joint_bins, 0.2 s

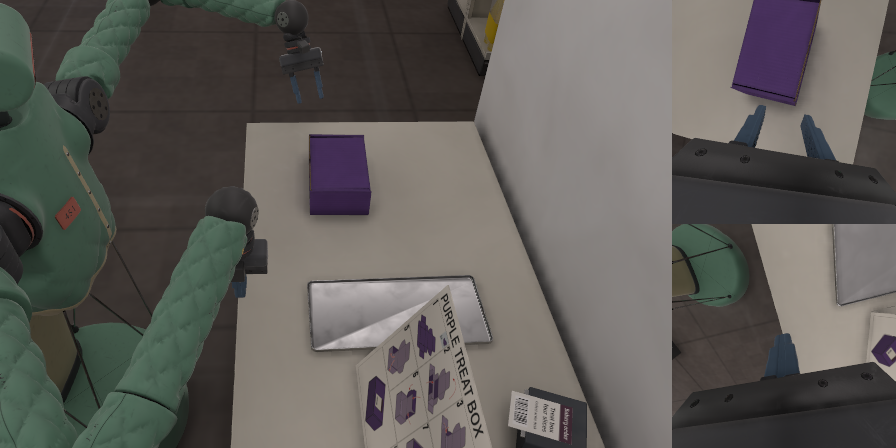R joints 94 56 -77 133 103 -100 -18, 541 -194 187, 0 0 -100, 99 12 0, 0. L joints 15 97 -7 119 114 -67 -59, 612 491 186, 28 -41 -87, -96 -15 -24, 50. Torso joints 520. Base. Camera 728 -913 1103, -1 71 -71, 100 6 5

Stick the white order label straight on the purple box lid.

128 128 128 128 128 128 128 1 134 123 121 125 132 136 120 117 127 128 128 128
